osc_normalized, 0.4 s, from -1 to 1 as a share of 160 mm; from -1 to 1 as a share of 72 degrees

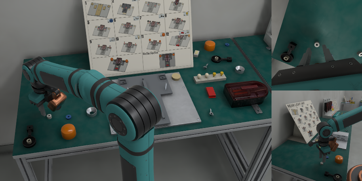R 528 296 53, 0 -1 -100, 70 -71 0, 39. Base. Camera -460 141 1035, 71 -17 -68, -23 -97 1

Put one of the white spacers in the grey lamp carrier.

[0.010, 0.000, -0.082, 0.000, 0.000, 0.000, 0.30, 0.000, 0.000, 0.000]
